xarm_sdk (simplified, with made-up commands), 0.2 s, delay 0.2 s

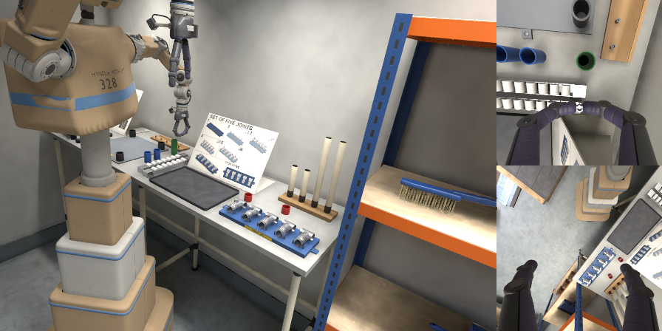R 363 -187 541, 0 0 -100, 0 100 0, 126, tips 0 -74 146, 0 74 147. L 169 541 124, 0 1 -100, 43 90 0, 5, tips 0 12 129, 0 -10 130. Base. Camera 599 -1031 670, -3 92 -39, 99 8 10
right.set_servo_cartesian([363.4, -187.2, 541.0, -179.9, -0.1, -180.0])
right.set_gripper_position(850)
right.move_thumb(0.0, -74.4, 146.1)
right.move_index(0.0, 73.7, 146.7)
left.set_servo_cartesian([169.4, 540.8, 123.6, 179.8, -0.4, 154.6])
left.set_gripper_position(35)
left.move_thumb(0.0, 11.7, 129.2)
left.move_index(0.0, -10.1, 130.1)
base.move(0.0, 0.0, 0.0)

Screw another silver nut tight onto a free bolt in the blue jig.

right.set_servo_cartesian([363.6, -187.4, 540.9, -180.0, -0.1, -180.0])
left.set_servo_cartesian([221.2, 459.2, 120.0, 179.8, -0.4, 182.2])
left.set_gripper_position(0)
left.move_thumb(0.0, 8.3, 127.0)
left.move_index(0.0, -3.7, 126.2)
base.move(-0.2, 0.1, 0.0)
